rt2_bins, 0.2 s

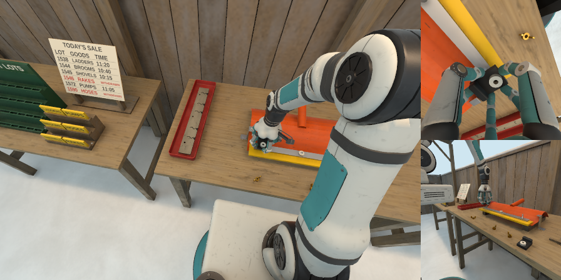R 481 64 120, -1 1 -100, -1 100 1, 42, tips 0 -32 146, 35 -12 146, 16 22 146, -16 23 146, -37 -12 146. Base. Camera 10 201 833, 52 10 -85, 20 -98 0

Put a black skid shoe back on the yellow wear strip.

0 140 121 128 128 128 128 211 128 128 128 128 128 128 128 128 128 128 128 128 128 128 128 128 128 128
